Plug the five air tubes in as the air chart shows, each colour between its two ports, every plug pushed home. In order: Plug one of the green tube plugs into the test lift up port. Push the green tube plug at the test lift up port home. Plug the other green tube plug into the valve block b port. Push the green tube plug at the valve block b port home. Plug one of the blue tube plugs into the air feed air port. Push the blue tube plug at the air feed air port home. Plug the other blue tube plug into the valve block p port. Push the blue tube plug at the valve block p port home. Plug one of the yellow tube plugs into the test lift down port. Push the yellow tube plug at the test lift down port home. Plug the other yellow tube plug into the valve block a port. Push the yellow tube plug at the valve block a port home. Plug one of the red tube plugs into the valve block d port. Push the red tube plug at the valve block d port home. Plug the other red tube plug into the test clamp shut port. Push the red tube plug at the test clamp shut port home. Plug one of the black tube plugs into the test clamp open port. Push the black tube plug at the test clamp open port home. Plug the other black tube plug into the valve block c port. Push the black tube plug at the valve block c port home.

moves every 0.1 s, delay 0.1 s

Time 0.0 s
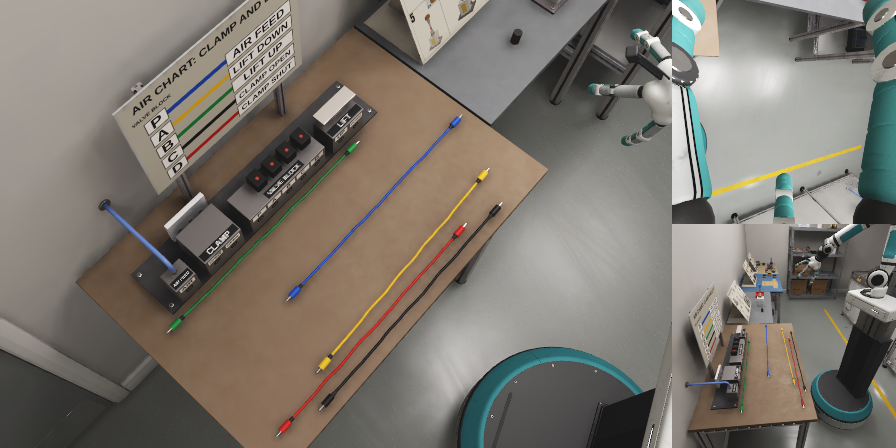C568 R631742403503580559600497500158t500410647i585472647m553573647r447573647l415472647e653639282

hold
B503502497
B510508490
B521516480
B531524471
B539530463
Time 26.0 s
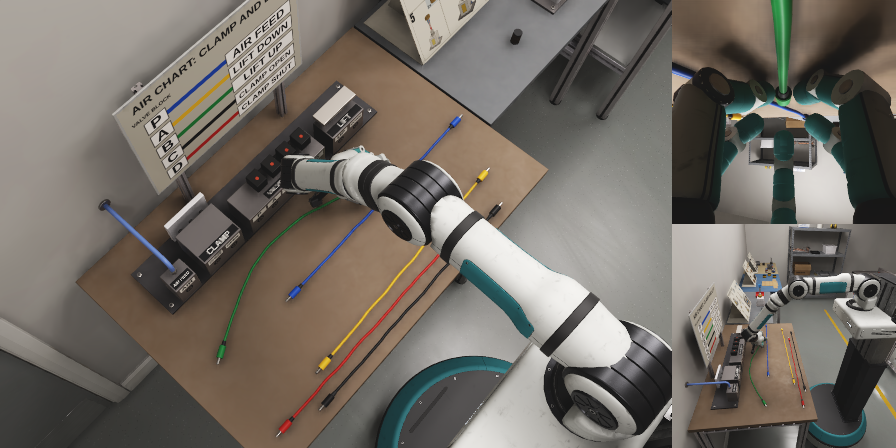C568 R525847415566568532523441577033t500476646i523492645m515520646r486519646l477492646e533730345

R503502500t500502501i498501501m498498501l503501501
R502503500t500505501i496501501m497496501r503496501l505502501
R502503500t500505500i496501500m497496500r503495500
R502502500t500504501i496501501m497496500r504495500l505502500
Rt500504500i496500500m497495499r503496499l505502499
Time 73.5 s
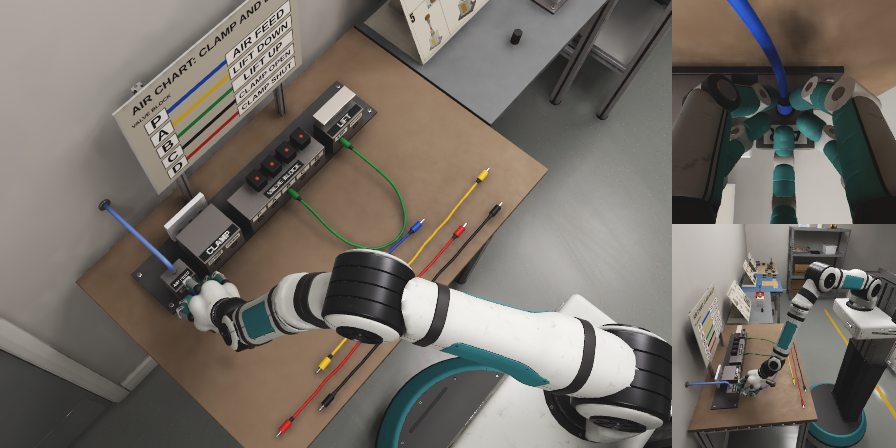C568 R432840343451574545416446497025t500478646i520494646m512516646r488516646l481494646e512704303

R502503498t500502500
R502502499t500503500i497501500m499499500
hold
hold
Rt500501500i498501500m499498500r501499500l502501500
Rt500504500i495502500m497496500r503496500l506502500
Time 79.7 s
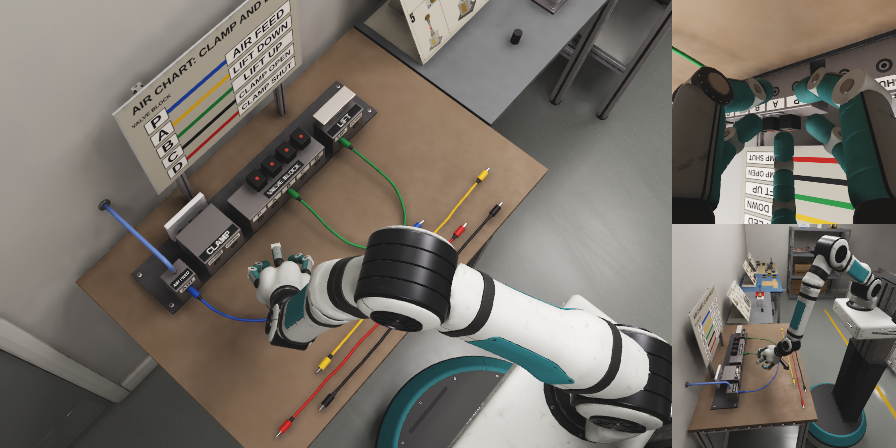C568 R476823354488574566432446549038t500473647i526491647m516522647r484522646l475491646e521682302

R537502516501518500500
R538503516501518500500
R538503516501518500500
R539504517501518499500
R539504517501518499500
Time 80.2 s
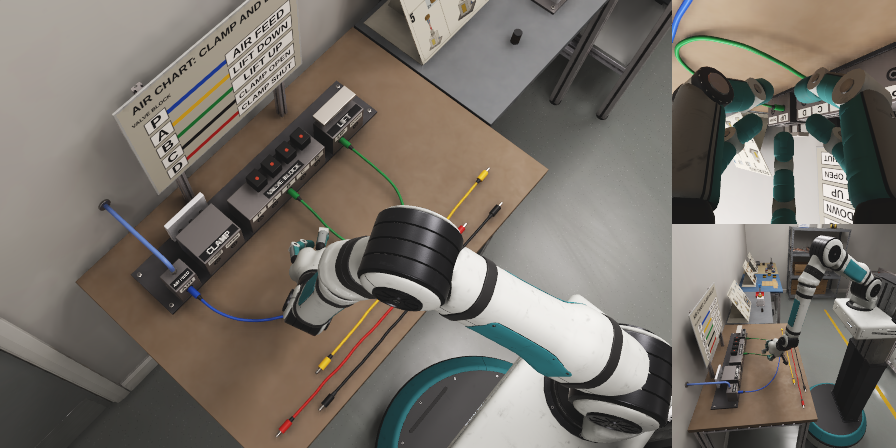C568 R497825363511573567451445568038t500473647i526491647m516522647r484522646l475491646e523683308

R539505517502518500500
R539505517502518500500
R539507517501518499500
R539508517501518499500
R540510518501518499500
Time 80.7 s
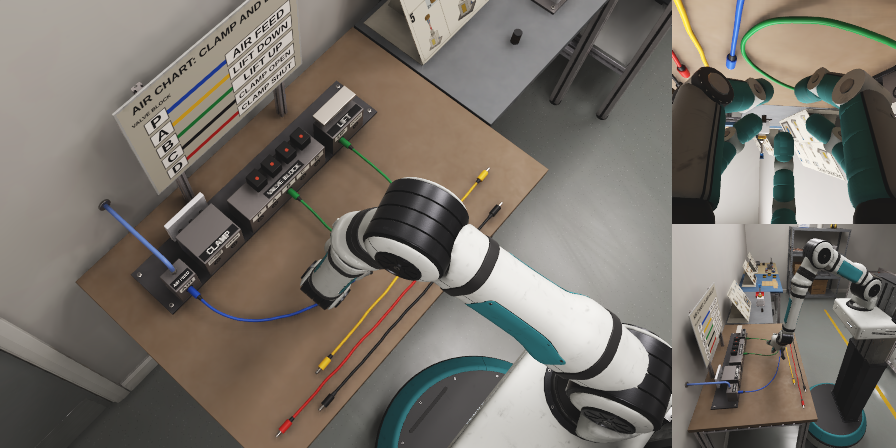C568 R519829372534572561476443579038t500473647i526491647m516522647r484522646l475491646e525686318

R540512518501517499500
R535513515501515499500
R529513512501512500500
R521511509501508500500
R515508506500506500500
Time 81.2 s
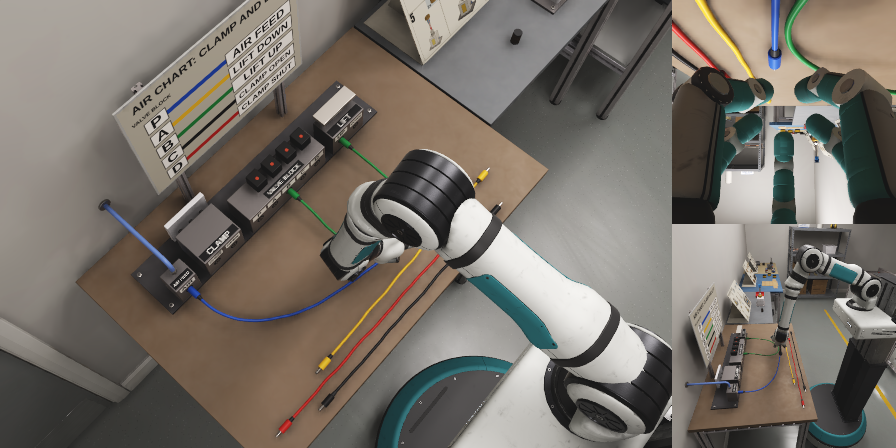C568 R538836380551570550499442582038t500473647i526491647m516522647r484522646l475491646e529694332

R508504502500503500500
hold
R501499500
hold
R501500501
R503505502
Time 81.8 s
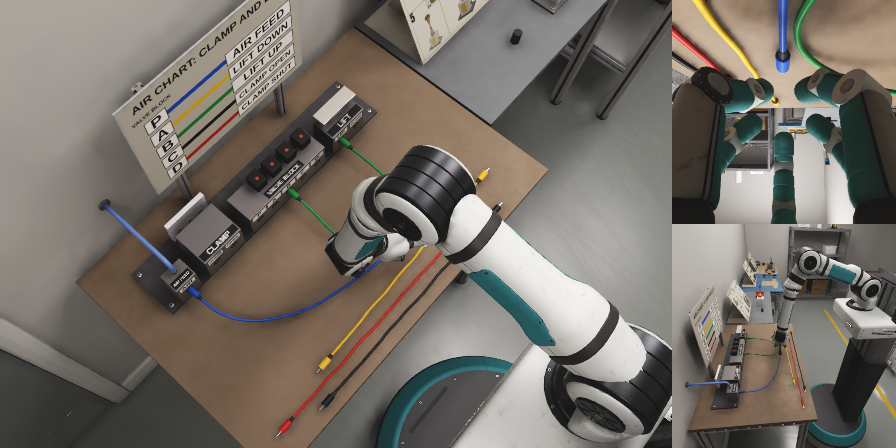C568 R540838381552570549501442582038t500473647i526491647m516522647r484522646l475491646e530696333

R505511503
R506516504
R506518504
R504514503500500500500
R503509501t500502500i498501500m499499500r501499500l501501500
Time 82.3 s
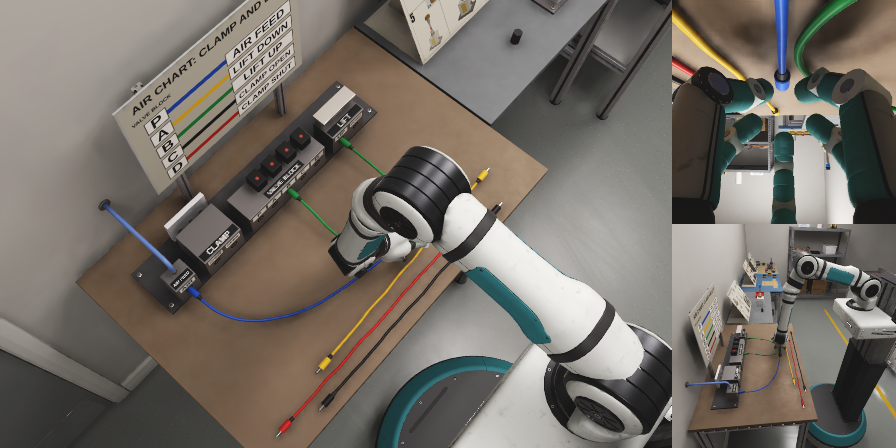C568 R542845383552570549501442582038t500473647i526491647m516522647r484522646l475491646e529703336

R502505500t500501500i499501500
R502504501t500505498i494502498m496495498r504495498l506502498
R503503502t500501500i500499500m499499500r501500500l501500500
R505503503t500504500i498500501m498497500r502498500l503501500
R504503502t500503501i498499502m498497501r501498501l503501501
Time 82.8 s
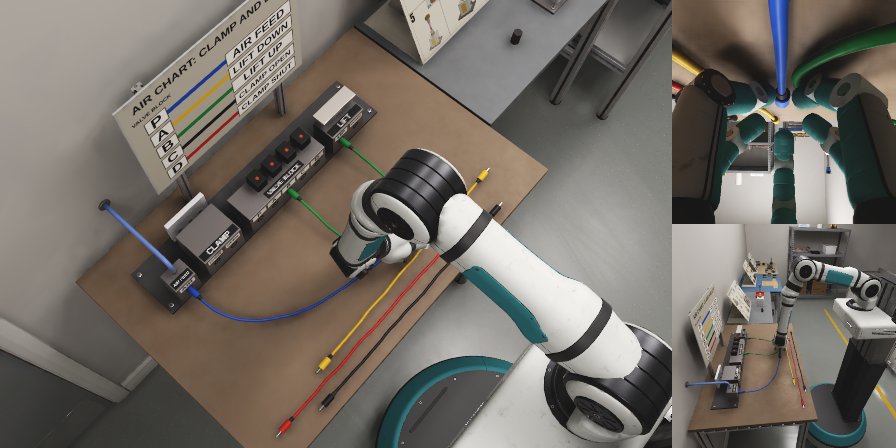C568 R542848383552570549501442582031t500476646i521494645m514519646r486519645l478493646e529705337

R503503500t500504501i498500502r502496501l505502501
R502503500t500505500i498499502m497496500
R502503500t500505500i498499502m497496500r503496500l505502500
Rt500499500i502497502m497496500r503496500l505501500
Rt500503498i498498499m497496497r503495497l506502497
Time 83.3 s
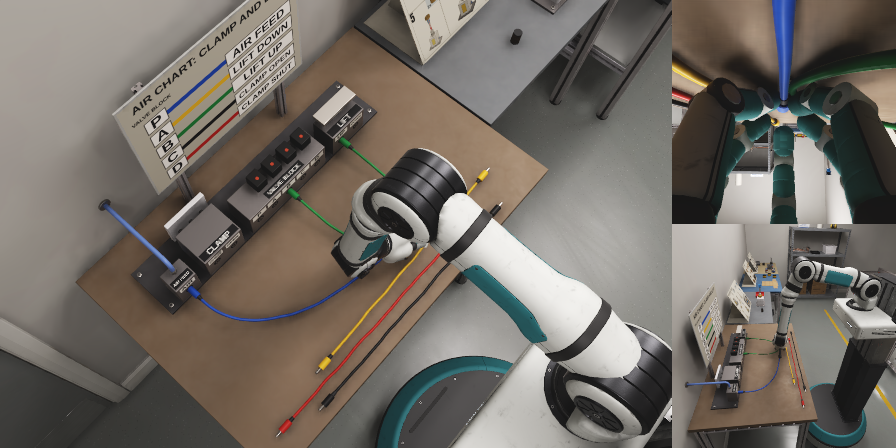C568 R543849384552570549501442582022t500482647i515498645m511515647r488516647l482494647e529706337

R502498500t500509496i489500495m493489493r508489493l513504493
R502493500t500515493i482502490m489485488r511485488l519506488
R501486500t500514493i481503489m490486490r510486490l516505489
R501482500t500508496i489503493m494491494r507491494l510504494
R501487500t500509495i488504492m494490493r508490493l511504492
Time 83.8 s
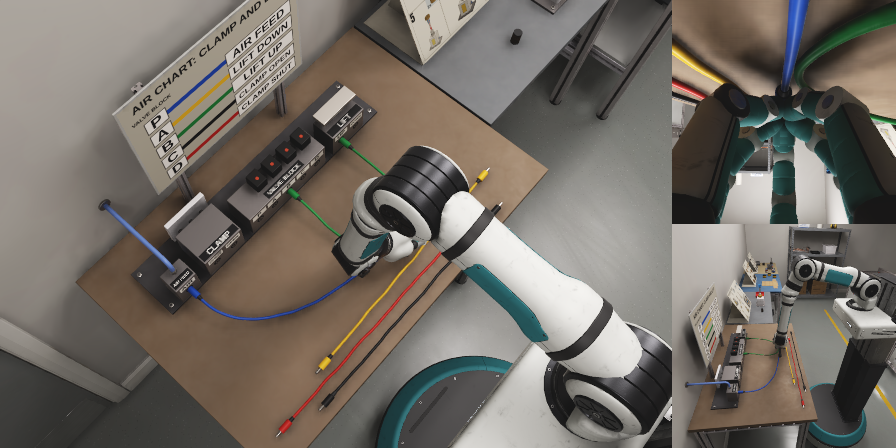C568 R543845384552570549501442582004t500489644i509497643m505507642r494508643l492497642e530701337

Rt500496503i505499504m504505504r497504504l493498504
Rt500501500i499501500m500500501r501499500l501500500
Rt500497502i505499503m504504504r498503503l494498504
Rt500498501l496499502
hold
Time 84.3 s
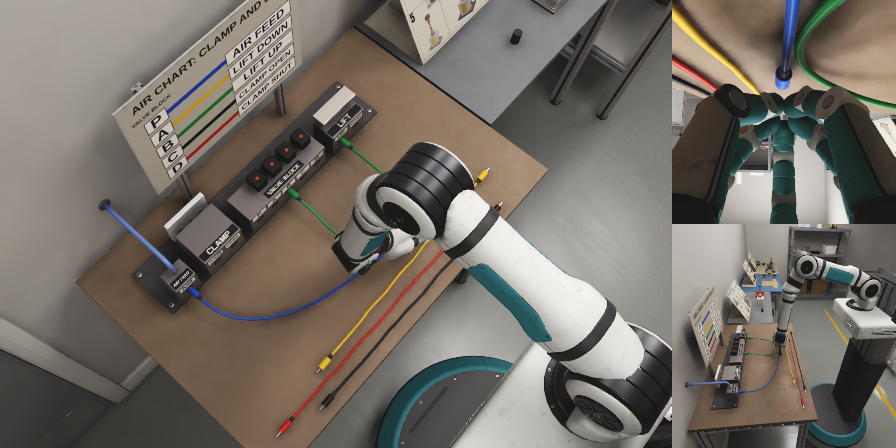C568 R543843384552570549501442582009t500487646i511496645m507510645r492510645l490496645e530701337

hold
Rm500501500
Rt500498500i502499500m501502500r499502500l498499500
R503498502499501501500t500494500i505498500m503505500r496505500l495498500
R504497504499502502500t500491500i508497500m505507500r495508500l492497500
R505497504498502503500t500490500i510497500m506509500r494509500l490497500
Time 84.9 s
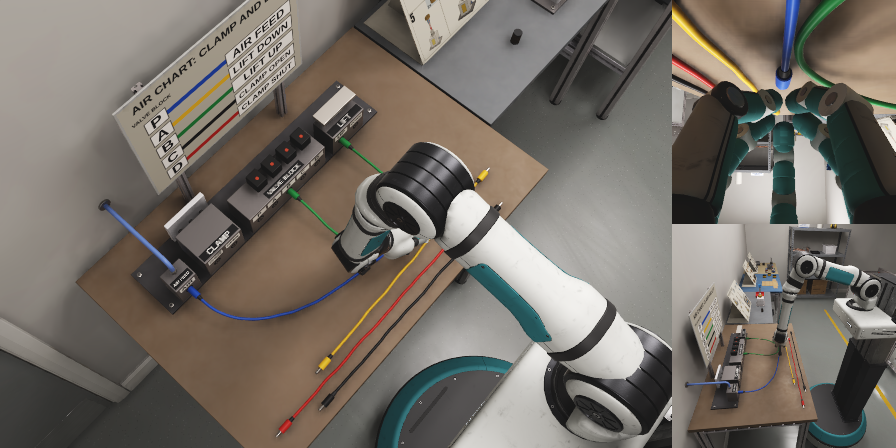C568 R543843384552570548502443582017t500483647i516495646m510513647r491513646l484495646e531700337

R506497504497501503500
R506498505497501503500
R506499504498502503500
R506502503498502502500
R504504502498501502500
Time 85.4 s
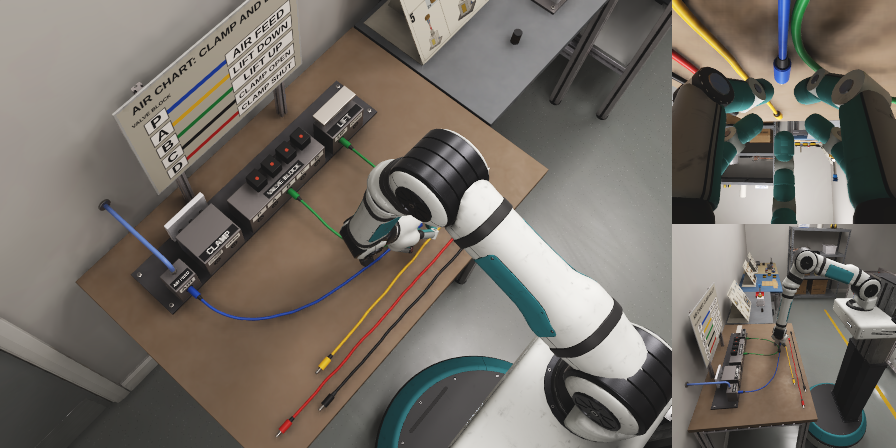C568 R546842386550575543507446584037t500473647i525492646m515522647r485522646l475492646e535697340

R503506501498500502500
R502506500498500502500
R502506500499500502500
R502505500499500503500
R503503498498500503500
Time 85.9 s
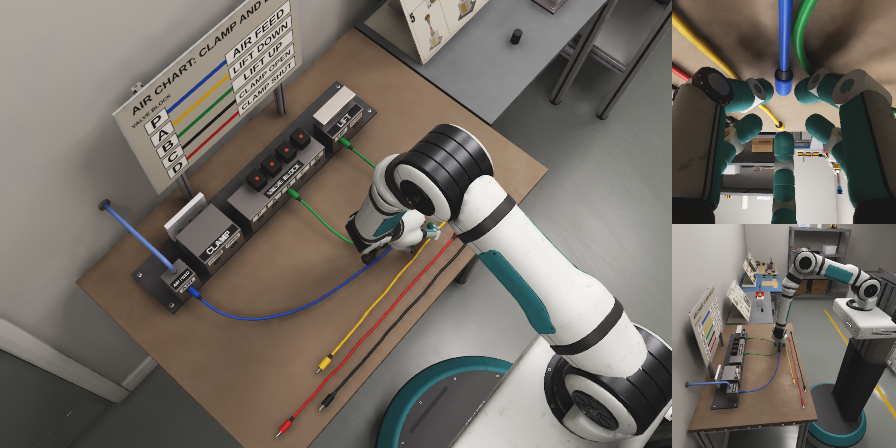C568 R547846387547578540510450586038t500473647i526492646m516522647r485522646l474492646e537698342

R504501497497500503500
R505501496497499503500
R506502495498499503500
R505503495499498502500
R504503495
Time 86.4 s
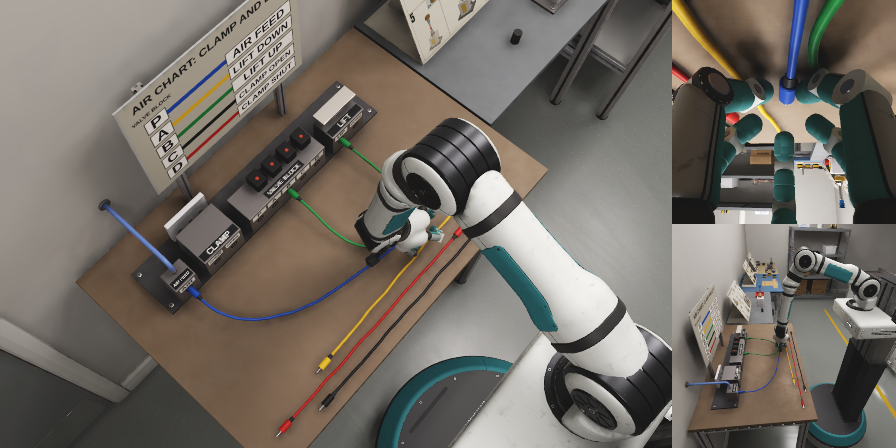C568 R548847385543582537512454588038t500473647i526492646m516522647r485522646l474492646e538697343

R504502494501498499500
R504501493502497498500
R504500493502497497500i500498500
R503500492503497496500
R499500491505497494500t500498501i500496501
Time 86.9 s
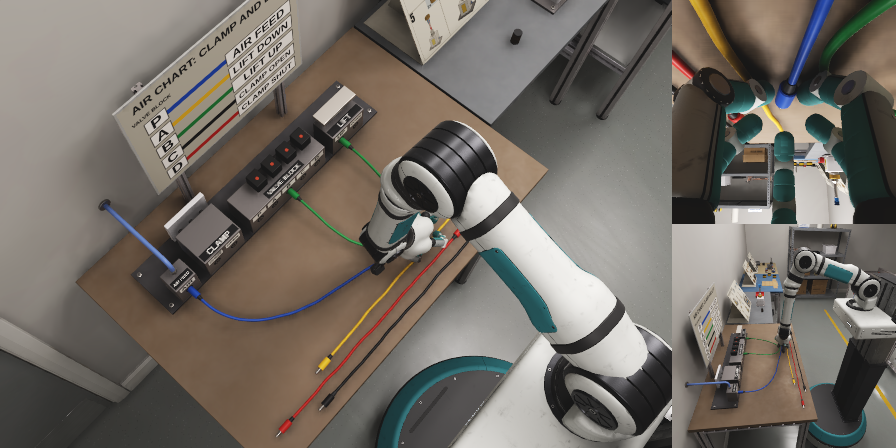C568 R550848382543581541507452587037t500474646i526494646m516522647r485522646l474492646e537697342

R496500491506498493500
R494500493507498493500
R495500494506498494500t500498500i501494501
R497500496i501493501
Rt500498500i502492501
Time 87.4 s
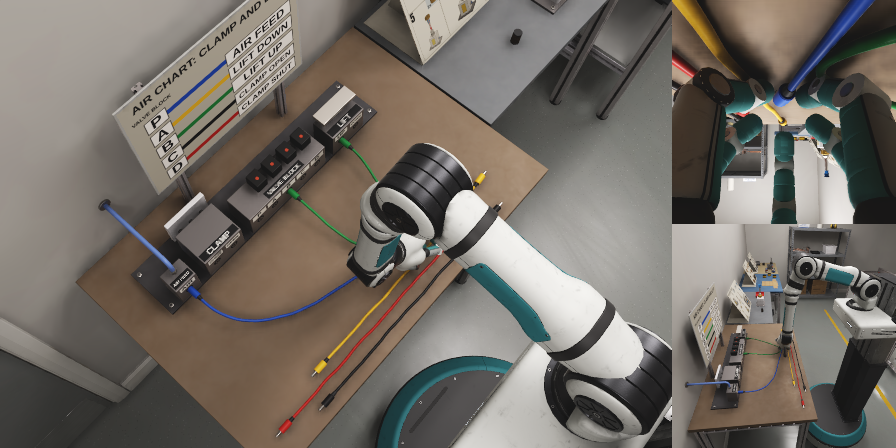C568 R547847379549570552497442582038t500473647i524495646m516522647r485522646l474492646e529703336

Ri502491501
Rt500502500i499496501m499498500r501498500l502501500
Rt500501499i499498500m499498499r501498499l502501499
R502501499t500506498i493500498m495493497r505493497l508503497
R503501499500500499500t500501500i500498500m499499500r501499500l501500500
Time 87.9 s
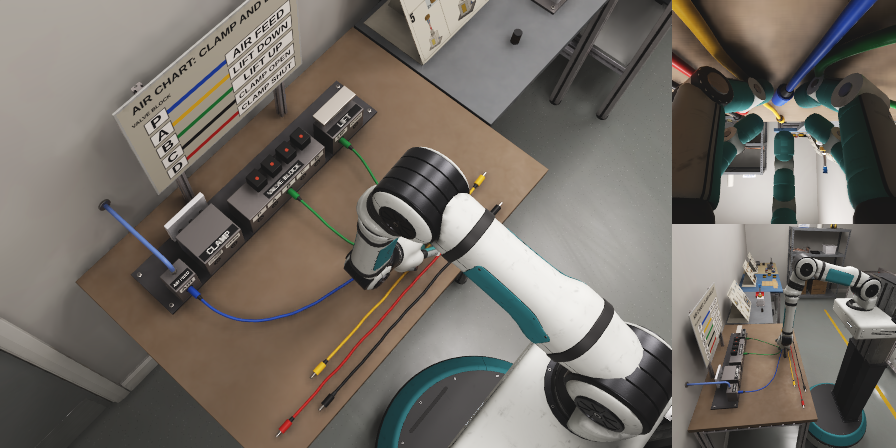C568 R547847379549570552497442581036t500473646i523495646m515521647r485521646l476492646e529703336

Rt500501500i497498499m498498499r501498499l502501499
Rt500497502i502496502m502502502r498503502l497499502
R502500500t500501501i499497501m500499501r500500501l501500501
R503501501t500501500i499497500m500499500r500499500l501500500
R504502502t500501500i500496501m500500501r499501501l499500501
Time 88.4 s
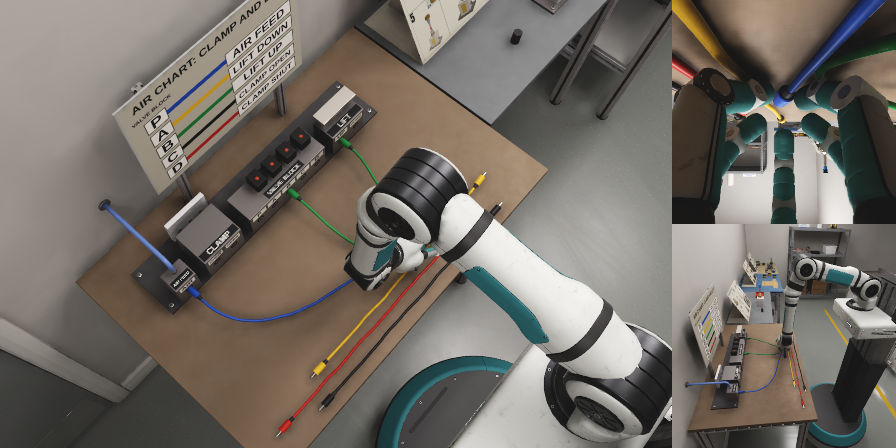C568 R547848379550570552497442581033t500474647i522496646m514519646r486519646l477493646e529703336

R504503502t500503500i497497501m498498500r501498500l502501500
R504504501t500504500i497497501m497497500r502497500l503501500
R503504501t500504500i497498501m497496500r503496500l504501500
R503504500t500504500i496497501m497496500r503497500l504501500
Rt500502500m498496500r503497500l504501500
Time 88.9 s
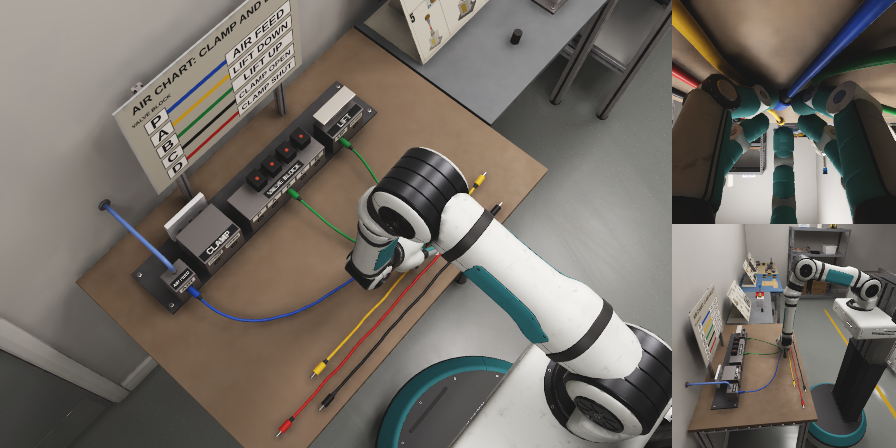C568 R547849379549570552497442581024t500480646i518499645m511516647r488516646l481494646e529704337

R503501500t500498501i502494501m498497500r503497500l504501500
R504497500t500504498i493497497m495493496r504494496l507502496
R504492500t500505498i492497497r504494496l507502496
R503486500
R501483500m498497498
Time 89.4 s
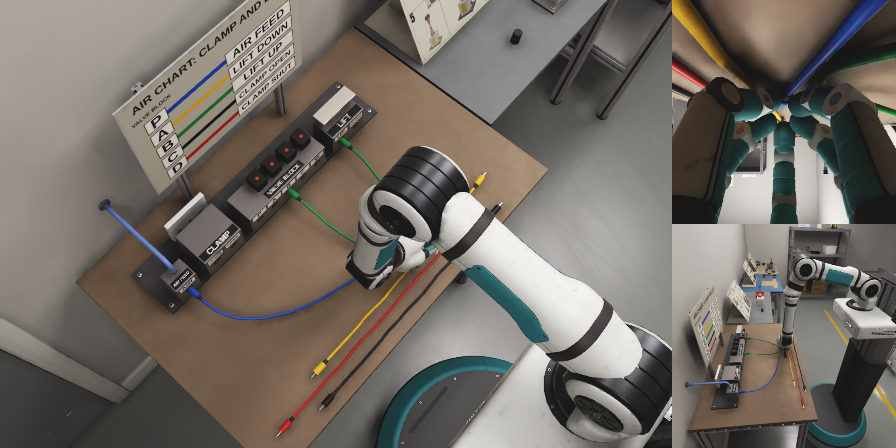C568 R548847379550570551497442582011t500484645i514498645m507509645r492510644l488496644e529703337

R501489500t500503499i496502498m498496498r503497499l503501499
Rt500496502i505499503m503504502r497505503l494499503
Rt500498502m503503502r497504503l495499503
Rt500503499i496502498m497496498r502497498l503501499
R501499500t500501501i501500501m501501501r500500501l499500501
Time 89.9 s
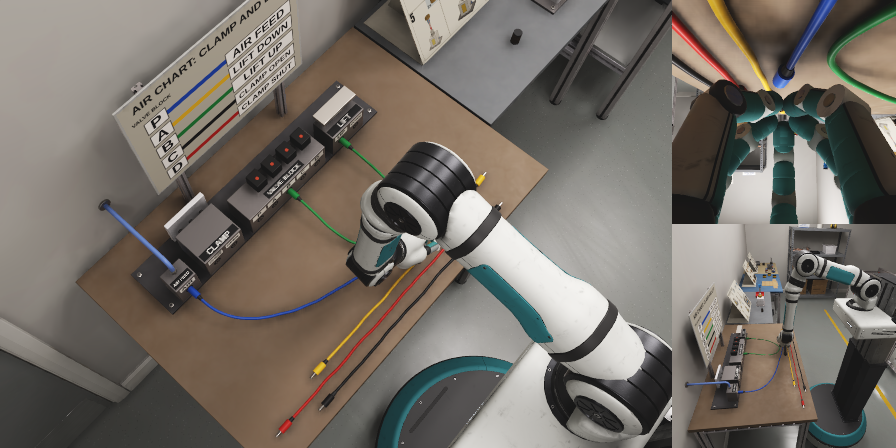C568 R548843379550570552497442581014t500484646i514495646m508511645r491513646l485495646e530699336

Rt500502499i497501499m499498499r502497499l502501499
R502498501499502501500t500498500i501500500m501502500r500501500l498500500
R503497503498505503500t500493500i506498500m504506501r497505500l494498501
R504497504497507504500t500488501i512496501m508511502r493510501l488496502
R504497504497508504500t500489502i513496502m508511502r492510502l488496502
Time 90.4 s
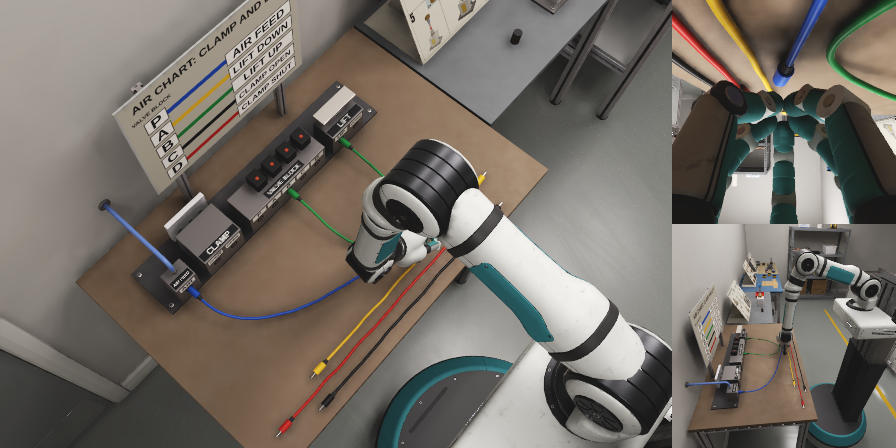C568 R549842380550572548502444583017t500482646i514495645m509512645r491513645l485495645e533697337

R505498504497508504500t500493501i509497501
R504499504496508504500
R504500503496507504500r499502500
R504502502497505505500
R504505501498503504500
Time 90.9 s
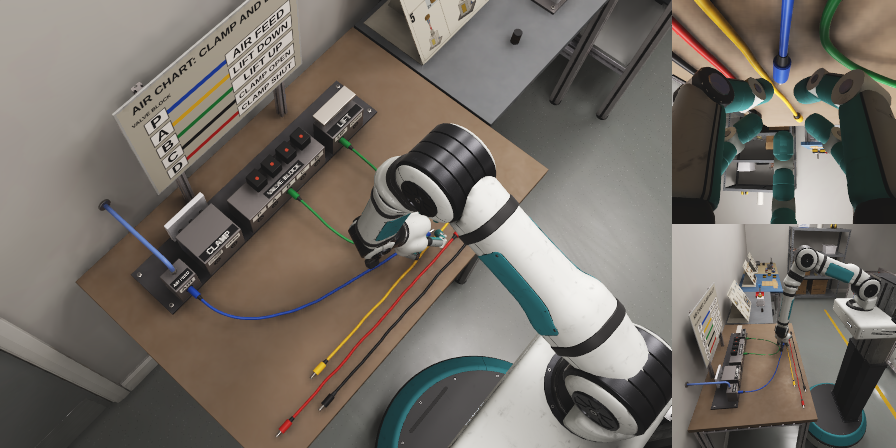C568 R550842381551578537517449585038t500473647i525492646m516522647r484521647l474492647e537695340

R503508500498502504500
R502509500498501503500
R501508500498500502500
R501507499499500502500
R501505498
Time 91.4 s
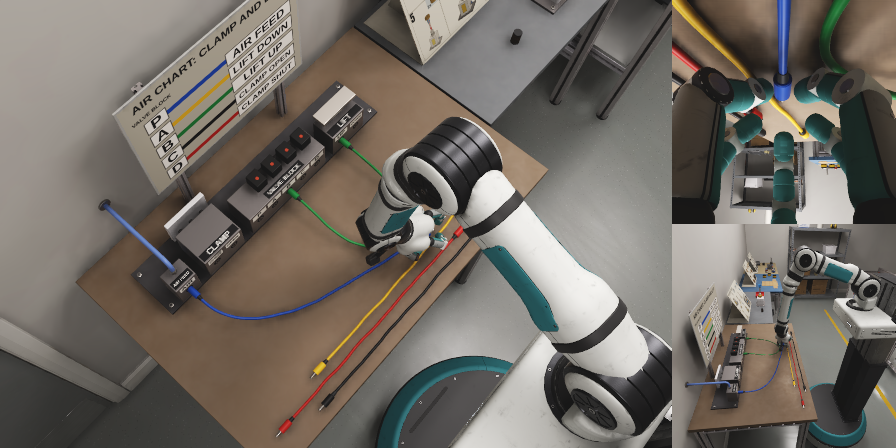C568 R551847382547582532523454586038t500473647i525491646m516522647r484522647l474492647e539696343

R503503497
R504501495
R504500493500500499500
R504500492501500497500
R503500492502500496500t500498501
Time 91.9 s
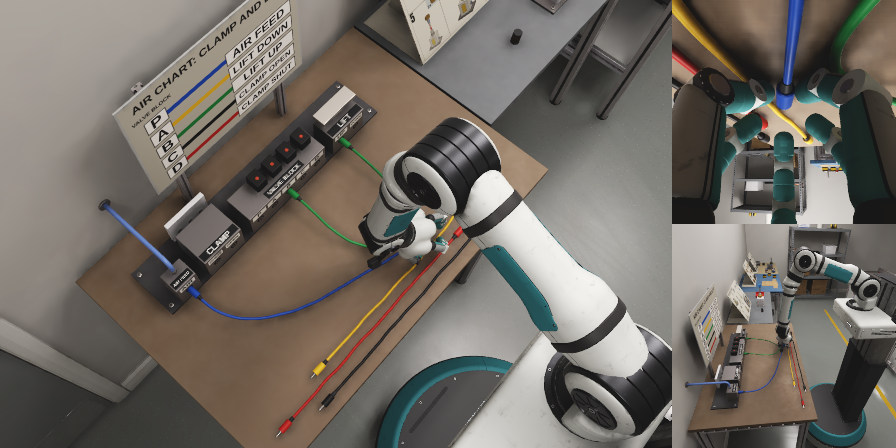C568 R552848380547583532523454586037t500474646i526492646m516522647r484522647l474492647e538697343

R502499492503500496500t500497501
R499499492504500495500
R496499493505500494500
R493499495505500493500t500497501
R492499496504500493500
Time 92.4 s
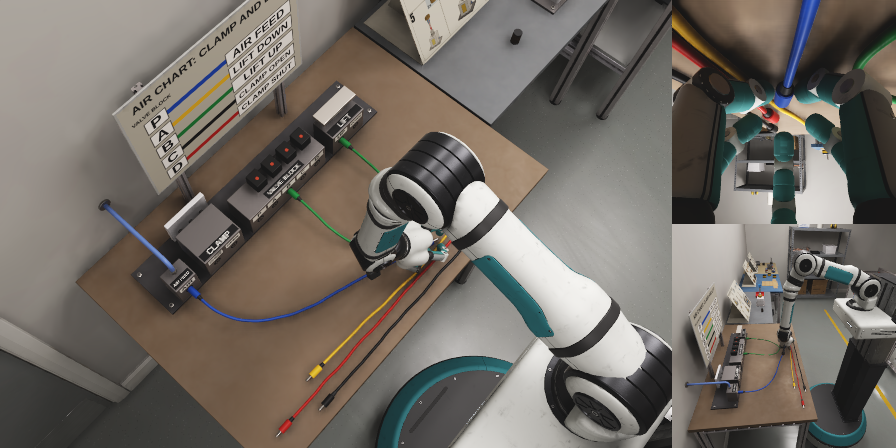C568 R551848376555575537518446582038t500474646i525492646m516522647r484522647l474492647e531702338

R494499497503500495500t500497501
hold
hold
R501500501500502501500t500499501m499499500r501499500l501500500
R501501501500505501500t500504500i497501500m497496500r503497500l505501500
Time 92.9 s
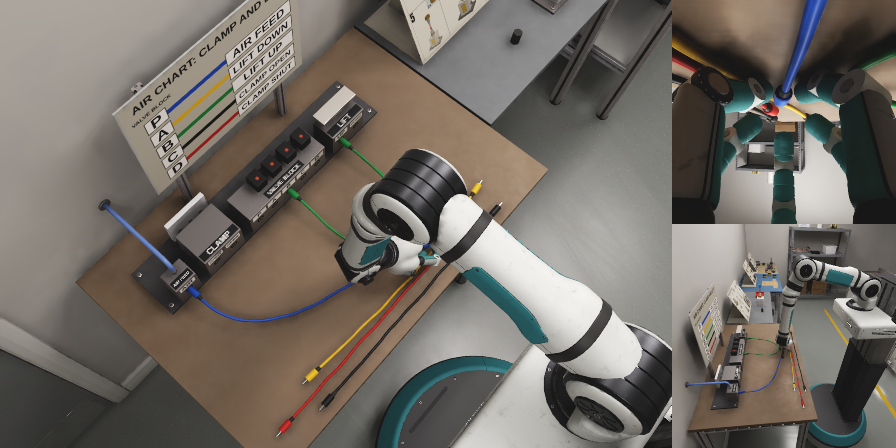C568 R549847375560570540514442580038t500473647i525492646m516522647r484522647l474492647e529704336

R502502502500505500500t500505500i496502500r503496500l505502500
R504503502500504500500t500505500m497495500r503496500l505502500
R504503502500503500500t500505500i496501501m497496500r503496500l505502500
R503503500500502500500t500504501i496501501m497495500r503496500l506502500
R502503500t500504501i497500501m497495500r503495500l506502500
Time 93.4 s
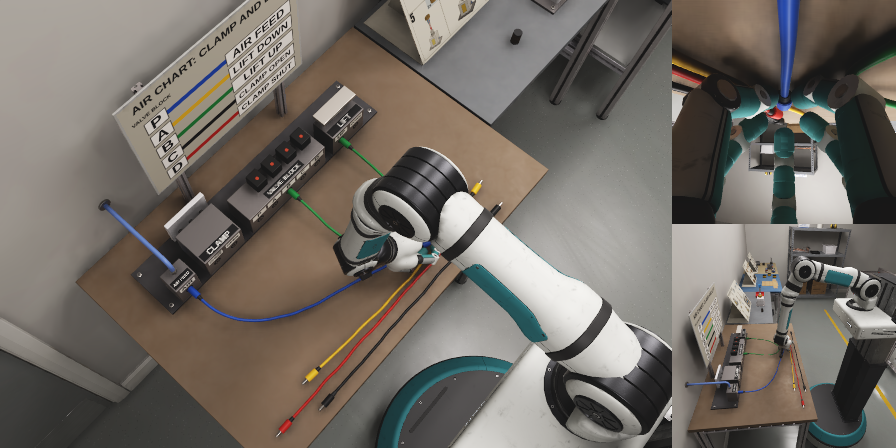C568 R550849375562570535521442579026t500480646i520494646m512517647r487518647l480494647e529706338

Rt500503500i496500500
R501502500t500503498i494500497m495494496r504494496l507502496
R501501500t500508494i487502492m491489491r508489491l513504491
R501497500t500513493i481504489m488484488r511484489l519506488
R501492500t500511495i483502491m492489492r508489493l513505492
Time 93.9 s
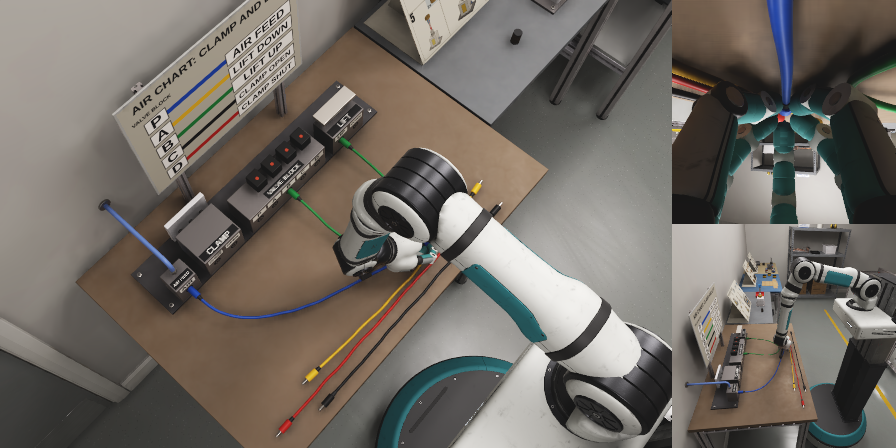C568 R550849375563570534521442579007t500487644i515498644m506508643r493509643l491496643e529706338

R501485500t500508497i487501494m495493496r505493496l508504496
R502482500
R502487500t500507496m495494496l507503496
Rt500506497i489500495m495495497r504495497l506503497
Rt500505498i490499496m497497498r503496498l504502498
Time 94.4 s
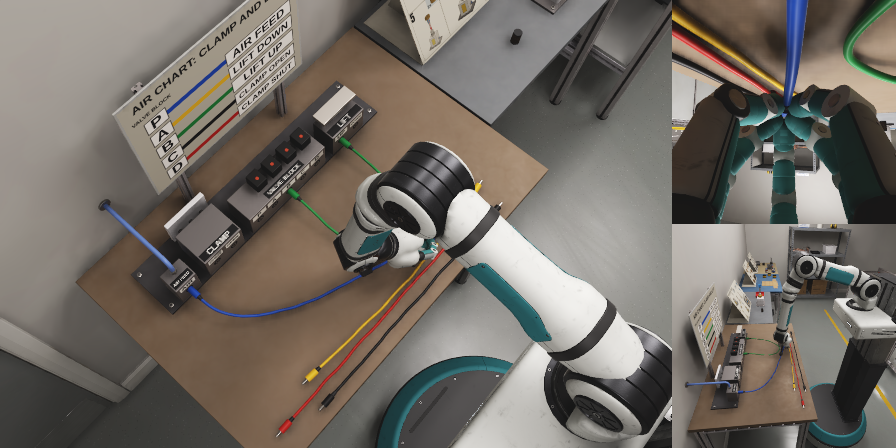C568 R550843375562570535521442579005t500487645i515499645m506507643r494508643l492496643e531701337

Rt500504498i492499497r502497499l503502498
Rt500503498i493499497m498499499r502498499l502502499
Rt500502499i495498498m500501500r501500500l500501500
R498497500500498500500m499500500
R493492500501495500500r501499499l501501499
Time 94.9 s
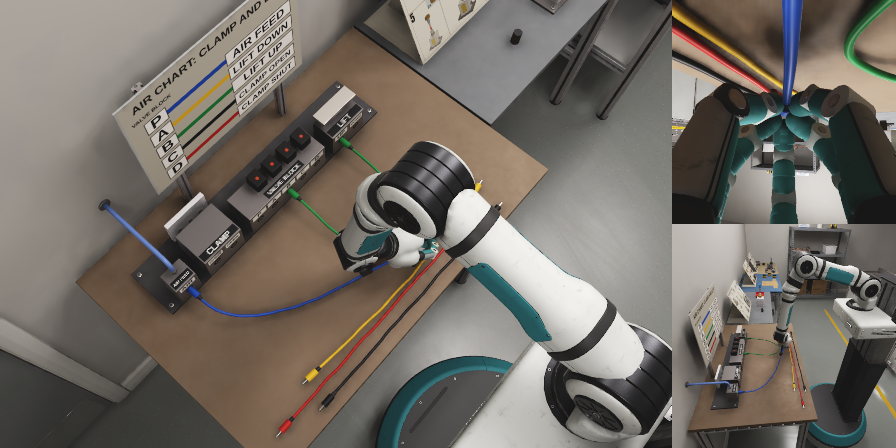C568 R550843375562570535521442579008t500486646i516498646m506508645r493509645l491496645e530700337

R488488499501492499500i494499498
R485487499501489499500
R482488499501486499500
R481489498500484499500
R479490498500482500500
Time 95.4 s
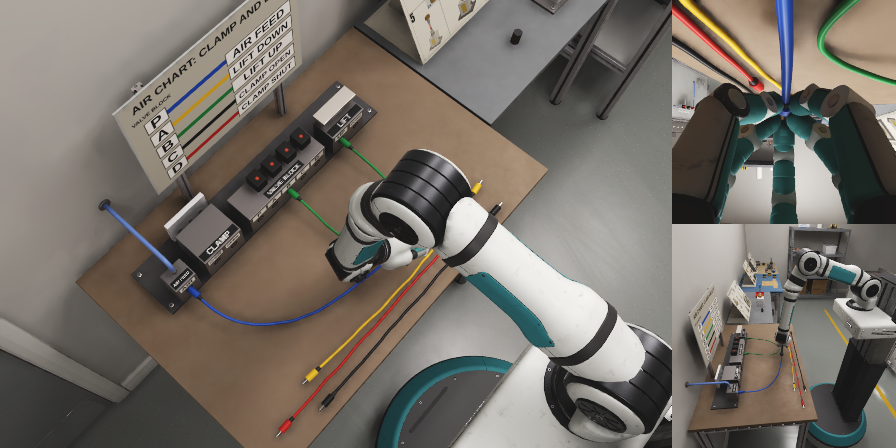C568 R542838375556569546506441580008t500486646i516498646m506508645r493510645l490496645e528696331

R479492498501482500500
R480493498501483500500
R479494499500483500500
R480495499500482500500
R480496499500482500500
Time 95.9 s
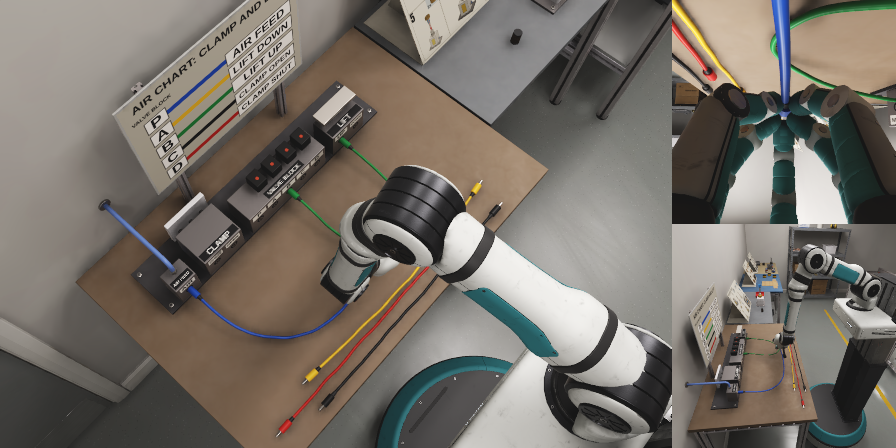C568 R530834375539568562479440578008t500486646i516498646m506508645r493510645l490496645e525692324

R480496499500482500500
R480497499500482501500
R480497499500483501500
R481497499500483500500
R480498499500482500500
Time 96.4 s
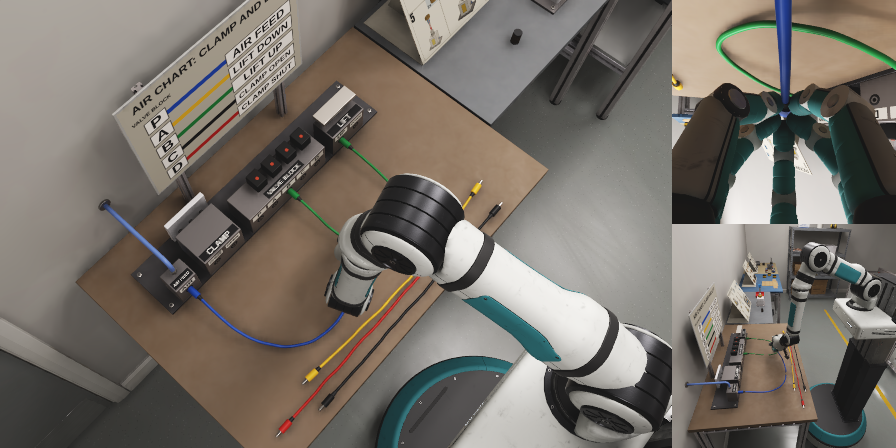C568 R516832374514568572453440565008t500486646i516498646m506508645r493510645l490496645e524689320

R480499499499482501500
R480499500499482501500
R481499500499482500500t500504498i493499497m498498499r502497499l503501499
R480500500499483500500t500503498i494499497m499498499r502498499l502501499
R480500500500483500500
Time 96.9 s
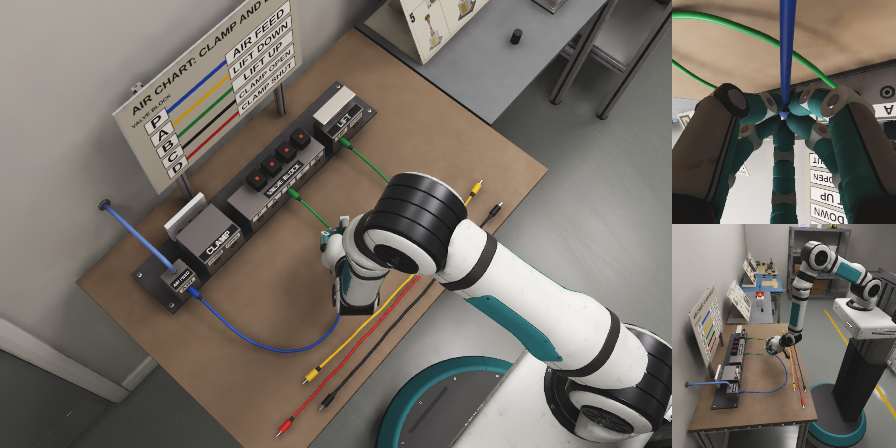C568 R505832374492569572435441548008t500486646i516498646m506508645r493510645l490496645e525688321

R480500500500482500500
R480501501499482500500t500504498i492499497m498497498r502497498l503502498
R480502502498482500500i493499497m498498498
R480502502498482500500t500505498i492500497m497497498r503496498l504502498
R479502502499483500500i491500495m497496497r503496497l505502497
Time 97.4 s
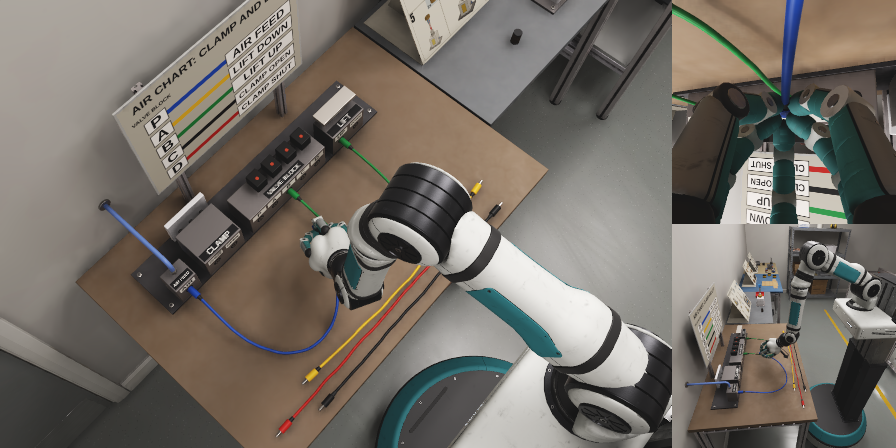C568 R492833374469570565422442525007t500486646i515498646m506507645r493509645l491496644e527689324

R479504503499483500500t500506497i489500495m496495497r504495497l506502497
R479505504498482500500t500507497i488500494m495494496r505494496l507503496
R480506505498483499500t500508496i487501493m495494495r505493495l508503495
R481506506498485498500m495494495
R484506507498487498500r505493495
